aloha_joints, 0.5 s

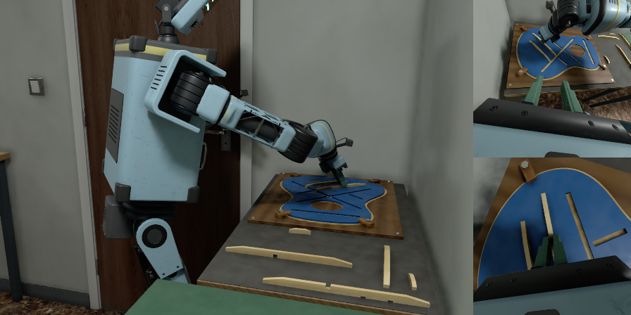R joints 72 13 -74 64 -142 69 58, 631 -100 888, 48 -4 -88, -8 -100 0, 8. L joints 23 32 -12 137 58 -80 172, 390 137 1060, 47 -66 -58, -82 -57 -1, 36. Torso joints 511. Base. Camera -333 -1340 1360, 39 89 -24, 92 -40 0
[0.406, 0.555, -0.205, 2.390, 1.019, -1.402, 3.003, 0.33, 1.249, 0.230, -1.295, 1.113, -2.481, 1.208, 1.009, 0.07, 0.511, 0.000, 0.000, 0.000]

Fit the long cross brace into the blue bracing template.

[0.406, 0.556, -0.205, 2.390, 1.020, -1.401, 3.003, 0.33, 1.249, 0.232, -1.296, 1.117, -2.482, 1.209, 1.010, 0.35, 0.511, 0.000, 0.000, 0.000]
